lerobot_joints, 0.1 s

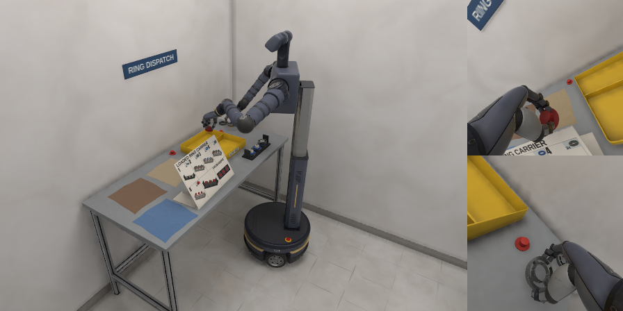R joints 26 73 -77 95 2 -29 94, 416 -453 67, 0 -1 -100, 98 -21 0, 64, tips 15 8 125, 24 87 126, 6 86 125, -10 42 56, -22 41 51. L joints 64 60 -79 130 34 -65 63, 489 169 327, 14 -4 -99, -96 25 -14, 20, tips 15 -28 124, 24 -61 126, 6 -65 125, -10 -43 56, -22 -42 51. Torso joints 931. Base. Camera 135 2033 1246, 9 -85 -51, -99 -10 0
{"right_j1.pos": 25.9, "right_j2.pos": 73.4, "right_j3.pos": -77.4, "right_j4.pos": 94.7, "right_j5.pos": 2.4, "right_j6.pos": -28.6, "right_j7.pos": 93.8, "right_grip.pos": 66, "right_thumb_x.pos": 15.3, "right_thumb_y.pos": 7.7, "right_thumb_z.pos": 124.9, "right_index_x.pos": 24.1, "right_index_y.pos": 86.8, "right_index_z.pos": 125.8, "right_middle_x.pos": 6.2, "right_middle_y.pos": 85.8, "right_middle_z.pos": 125.3, "right_ring_x.pos": -9.7, "right_ring_y.pos": 41.6, "right_ring_z.pos": 56.1, "right_little_x.pos": -21.8, "right_little_y.pos": 41.2, "right_little_z.pos": 50.9, "left_j1.pos": 64.4, "left_j2.pos": 59.7, "left_j3.pos": -79.3, "left_j4.pos": 129.7, "left_j5.pos": 33.5, "left_j6.pos": -64.8, "left_j7.pos": 63.5, "left_grip.pos": 21, "left_thumb_x.pos": 15.5, "left_thumb_y.pos": -28.0, "left_thumb_z.pos": 124.4, "left_index_x.pos": 24.1, "left_index_y.pos": -61.3, "left_index_z.pos": 125.8, "left_middle_x.pos": 6.3, "left_middle_y.pos": -64.6, "left_middle_z.pos": 125.4, "left_ring_x.pos": -10.3, "left_ring_y.pos": -43.2, "left_ring_z.pos": 56.0, "left_little_x.pos": -22.1, "left_little_y.pos": -41.6, "left_little_z.pos": 50.7, "t1.pos": 931.3, "forward.pos": 0.0, "left.pos": 0.0, "turn_left.pos": 0.0}

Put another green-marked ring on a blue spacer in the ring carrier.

{"right_j1.pos": 25.4, "right_j2.pos": 78.1, "right_j3.pos": -76.8, "right_j4.pos": 104.8, "right_j5.pos": 2.8, "right_j6.pos": -33.4, "right_j7.pos": 93.4, "right_grip.pos": 51, "right_thumb_x.pos": 15.9, "right_thumb_y.pos": 24.3, "right_thumb_z.pos": 124.0, "right_index_x.pos": 23.1, "right_index_y.pos": 79.9, "right_index_z.pos": 125.8, "right_middle_x.pos": 6.2, "right_middle_y.pos": 76.2, "right_middle_z.pos": 124.4, "right_ring_x.pos": -10.3, "right_ring_y.pos": 42.6, "right_ring_z.pos": 55.6, "right_little_x.pos": -21.5, "right_little_y.pos": 41.3, "right_little_z.pos": 50.7, "left_j1.pos": 64.4, "left_j2.pos": 59.8, "left_j3.pos": -79.2, "left_j4.pos": 129.8, "left_j5.pos": 33.5, "left_j6.pos": -64.8, "left_j7.pos": 63.4, "left_grip.pos": 5, "left_thumb_x.pos": 16.4, "left_thumb_y.pos": -40.3, "left_thumb_z.pos": 121.3, "left_index_x.pos": 22.8, "left_index_y.pos": -55.8, "left_index_z.pos": 124.1, "left_middle_x.pos": 5.9, "left_middle_y.pos": -58.1, "left_middle_z.pos": 123.3, "left_ring_x.pos": -10.7, "left_ring_y.pos": -42.7, "left_ring_z.pos": 55.7, "left_little_x.pos": -21.7, "left_little_y.pos": -41.6, "left_little_z.pos": 50.6, "t1.pos": 931.2, "forward.pos": 0.0, "left.pos": 0.0, "turn_left.pos": 0.0}
